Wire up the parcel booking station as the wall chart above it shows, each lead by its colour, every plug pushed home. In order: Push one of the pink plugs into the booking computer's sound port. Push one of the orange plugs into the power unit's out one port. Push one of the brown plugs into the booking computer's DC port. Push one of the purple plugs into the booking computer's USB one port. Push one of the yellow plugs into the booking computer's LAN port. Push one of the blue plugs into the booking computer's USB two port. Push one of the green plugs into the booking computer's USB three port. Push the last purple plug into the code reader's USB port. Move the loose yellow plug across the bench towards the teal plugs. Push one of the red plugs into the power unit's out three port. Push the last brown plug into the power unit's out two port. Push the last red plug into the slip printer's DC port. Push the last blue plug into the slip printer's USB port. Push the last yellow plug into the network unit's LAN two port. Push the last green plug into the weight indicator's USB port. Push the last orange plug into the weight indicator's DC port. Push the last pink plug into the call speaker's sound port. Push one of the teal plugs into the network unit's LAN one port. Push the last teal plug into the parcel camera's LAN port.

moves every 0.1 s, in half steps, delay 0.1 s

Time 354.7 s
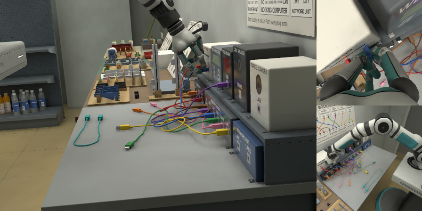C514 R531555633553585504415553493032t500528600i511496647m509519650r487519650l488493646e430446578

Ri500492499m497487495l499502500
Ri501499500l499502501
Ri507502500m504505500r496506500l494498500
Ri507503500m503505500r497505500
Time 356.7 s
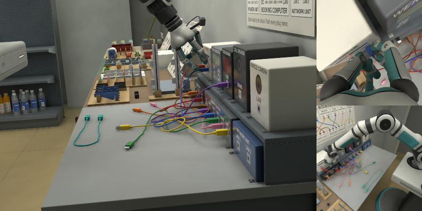C514 R528548632554584505416554498042t500528600i523492647m515526651r484525650l479491646e426439576

R456468469518534509500i501501500m505503499r497502499l498501500
R478490480510522506500m505503499r496503499l499501500
Rm503502499r498502499
Rm501500498r499500498
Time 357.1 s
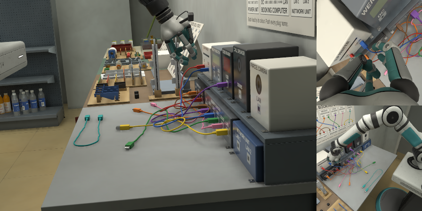C514 R522544628551586504415550516048t500528600i523493647m519528649r481527649l477492646e422434573

Rm500499498r500499498
R497496497m500498498
R486498486507514503500
R473500472519534508500
R462504456527550513500
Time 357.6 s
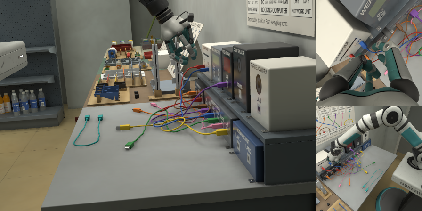C514 R521544627550587503415548523046t500528601i523493647m519526647r481526647l477492646e421432572

R455510447531560515500
R453516444530568516500
R453518446530570516500
R453520446528570516500
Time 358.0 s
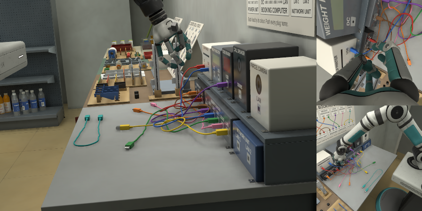C514 R511547616542591502433529568046t500528600i523493647m519526647r481526647l477492646e419427567

R453520446526570515500
R455518447524570516500
R456520448522572515500
R456520448520574515500
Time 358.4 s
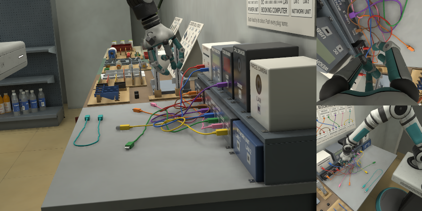C514 R502552605532595501474508596046t500528601i523493647m519526647r481526647l477492646e417424563

R456520450520572515500
R456520448518572514500
R456520448516574513500
R456520450514574512500
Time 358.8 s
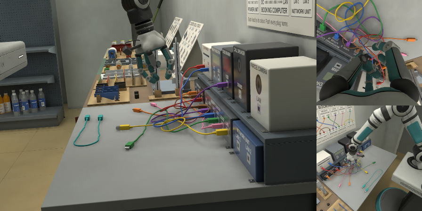C514 R492557594522598499528494596046t500528601i523493647m519526647r481526647l477492646e416422559

R456520450513574512500
R458522450512574513500
R459524451512574513500
R464532455510576513500
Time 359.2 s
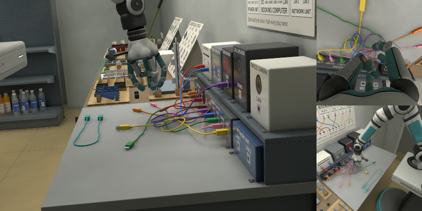C514 R483562584513599499575491566046t500528601i523493647m519526647r481526647l477492646e417421555

R468542461507576514500
R473550470505572515500
R479552477503568514500
R487536484501548509500
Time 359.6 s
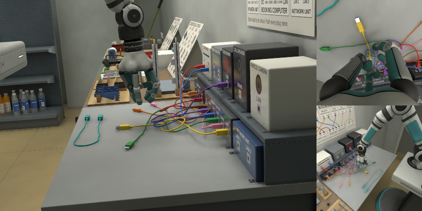C514 R477571577502600500599498517046t500528601i523493647m519526647r481526647l477492646e423425555

R495514491501520503500
hold
hold
Rm496495501r504495501
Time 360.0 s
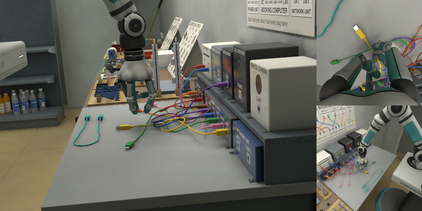C514 R476575575500600500600500501046t500528600i523493647m519526647r481526647l477492646e425426555

hold
hold
Rm495494499r505494499
Rm496495499r504495499
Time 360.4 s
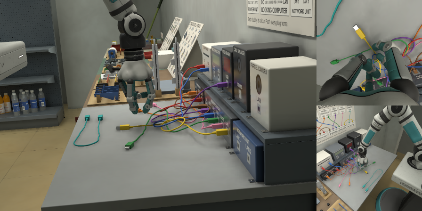C514 R476575575500600500600500502038t500528601i523493647m516521648r484521648l477492646e425426555

Rm497496499r503496499
hold
hold
hold
hold
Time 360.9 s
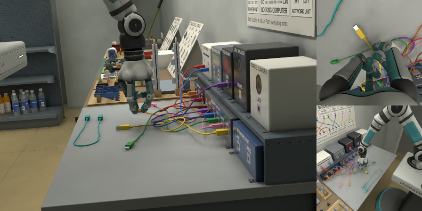C514 R476575575500600500600500502030t500528601i523493647m512517647r488517647l477492646e425426555

R468522498500504500500
R442544498500508500500
R451552498
R477544497
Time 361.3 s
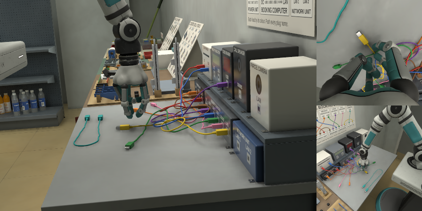C514 R469581575500600500600500498030t500528601i523493647m512517647r488517647l477492646e426429557

R493534497
R498522499
R498510499
hold
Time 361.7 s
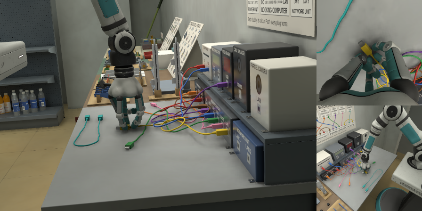C514 R468588575499600500600501498030t500528601i523493647m512517647r488517647l477492646e429432558

hold
hold
hold
hold
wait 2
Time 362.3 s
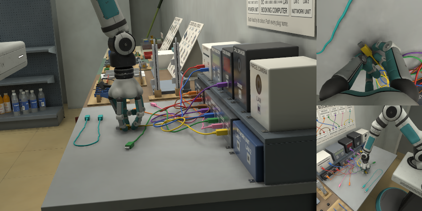C514 R468588575500600500600500498030t500528601i523493647m512517647r488517647l477492646e429432558

Ri494501500l505502500
hold
Ri494502500l505502500
Ri494502500l506502500
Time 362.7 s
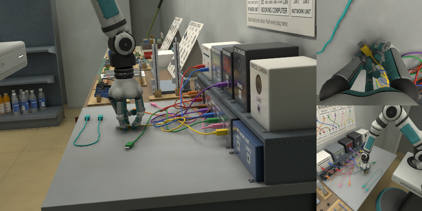C514 R468588575500600500600500498030t500528601i519494647m512517647r488517647l481494646e429432558

Ri494502500l506502500
Ri494502500l506502500
R499498497i494502499l505502500
Rt500500499i494502499l506502500
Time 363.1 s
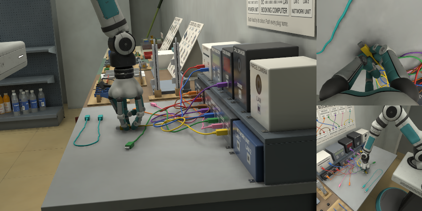C514 R468588576500600500600500498030t500528601i514495648m512517647r488517647l485495648e429432558

Ri492503497
Ri490503495l509502497
Rl510503494
Ri490501495l508502495
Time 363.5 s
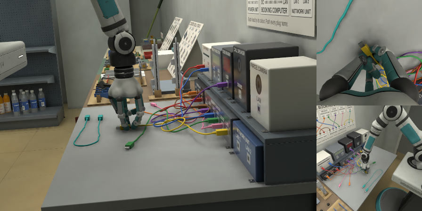C514 R468587575499600500600501498030t500528600i514497649m512517647r488517647l486496649e429432558

R497496497i490500495l507501496
R490476492i491498495l508499496
R480454481498496499500
R459452462494478498500
